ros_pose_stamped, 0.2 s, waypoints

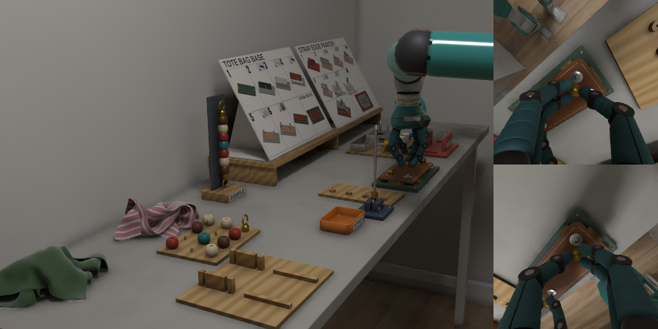R 425 -177 68, -1 1 -100, -83 -56 1, 8, tips 0 -13 145, 12 12 146, -12 12 147. L 419 -48 68, -1 0 -100, 78 62 -1, 9, tips 0 14 145, 12 -12 146, -12 -11 146. Base. Camera 273 1489 484, 34 -90 -27, -94 -35 -3
right_pose: {position: {x: 0.4252, y: -0.1773, z: 0.0680}, orientation: {x: 0.883, y: -0.469, z: -0.006, w: 0.000}}
right_gripper: {position: 0.0082}
right_thumb: {thumb_x: 0.0000, thumb_y: -0.0133, thumb_z: 0.1453}
right_index: {index_x: 0.0115, index_y: 0.0120, index_z: 0.1461}
right_middle: {middle_x: -0.0115, middle_y: 0.0120, middle_z: 0.1465}
left_pose: {position: {x: 0.4186, y: -0.0480, z: 0.0679}, orientation: {x: -0.435, y: -0.901, z: 0.003, w: 0.005}}
left_gripper: {position: 0.0086}
left_thumb: {thumb_x: 0.0000, thumb_y: 0.0139, thumb_z: 0.1448}
left_index: {index_x: 0.0115, index_y: -0.0122, index_z: 0.1463}
left_middle: {middle_x: -0.0115, middle_y: -0.0114, middle_z: 0.1461}
base: {forward: 0.0000, left: 0.0000, turn_left: 0.000}

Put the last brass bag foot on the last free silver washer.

right_pose: {position: {x: 0.4300, y: -0.1827, z: 0.0597}, orientation: {x: 0.883, y: -0.469, z: -0.006, w: 0.000}}
right_gripper: {position: 0.0000}
right_thumb: {thumb_x: 0.0000, thumb_y: -0.0075, thumb_z: 0.1435}
right_index: {index_x: 0.0115, index_y: 0.0071, index_z: 0.1439}
right_middle: {middle_x: -0.0115, middle_y: 0.0090, middle_z: 0.1453}
left_pose: {position: {x: 0.4145, y: -0.0414, z: 0.0599}, orientation: {x: -0.435, y: -0.901, z: 0.002, w: 0.002}}
left_gripper: {position: 0.0000}
left_thumb: {thumb_x: 0.0000, thumb_y: 0.0090, thumb_z: 0.1429}
left_index: {index_x: 0.0115, index_y: -0.0085, index_z: 0.1452}
left_middle: {middle_x: -0.0115, middle_y: -0.0081, middle_z: 0.1448}
base: {forward: 0.0001, left: 0.0002, turn_left: 0.000}
